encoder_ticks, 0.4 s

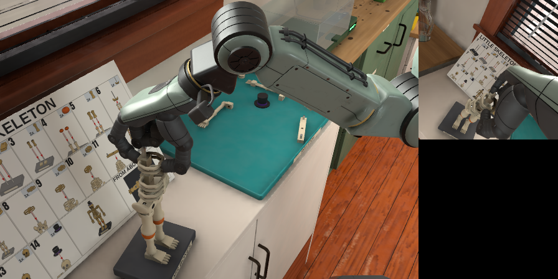R joints -43 8 115 -18 -90 32, 491 328 237, 0 7 -100, 99 13 1, 21, tips 23 28 129, 23 83 131, 8 54 76, -14 51 68. Torso joints 748. Camera 165 718 694, 38 -68 -63, -87 -49 0
1554,2142,3362,1843,1027,2408,21,23,28,129,23,83,131,8,54,76,-14,51,68,748

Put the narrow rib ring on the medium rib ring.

1555,2129,3344,1843,1058,2417,5,23,31,128,24,78,129,8,53,76,-14,51,67,748
